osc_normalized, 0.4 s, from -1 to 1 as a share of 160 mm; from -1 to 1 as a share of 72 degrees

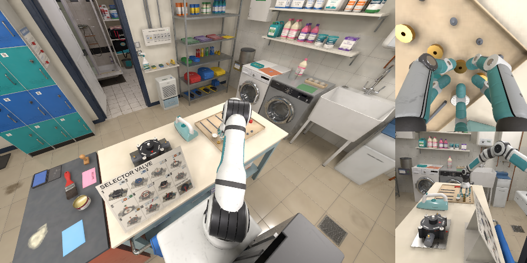R 524 -459 51, -1 0 -100, 32 95 0, 38, tips 0 -27 147, 25 -8 147, 16 22 147, -16 22 146, -26 -9 147. Base. Head -33 44. Camera 11 138 856, 59 -39 -70, -55 -83 0

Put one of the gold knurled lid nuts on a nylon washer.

[-0.001, -0.002, -0.089, 0.000, 0.000, 0.000, 0.52, 0.000, 0.000, 0.000, 0.000, 0.000, 0.000, 0.000, 0.000, 0.000, 0.000, 0.000, 0.000, 0.000, 0.000, 0.000, 0.000, 0.000, 0.000, 0.000, 0.000]
